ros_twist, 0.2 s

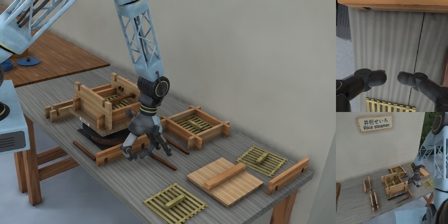R 532 -77 62, -20 -6 -98, 94 27 -21, 17, tips 0 -21 158, 30 122 159, 0 19 160, -30 125 156. Base. Camera 79 -1117 847, 42 78 -46, 89 -44 6

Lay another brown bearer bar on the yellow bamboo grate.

twist: {linear: {x: 0.085, y: 0.045, z: -0.002}, angular: {x: 0.05, y: -0.22, z: 0.00}}
gripper: {position: 0.017}
thumb: {thumb_x: 0.000, thumb_y: 0.000, thumb_z: 0.000}
index: {index_x: 0.000, index_y: 0.000, index_z: 0.000}
middle: {middle_x: 0.000, middle_y: 0.000, middle_z: 0.000}
ring: {ring_x: 0.000, ring_y: 0.000, ring_z: 0.000}
cmd_vel: {linear: {x: 0.000, y: 0.000}, angular: {z: 0.00}}
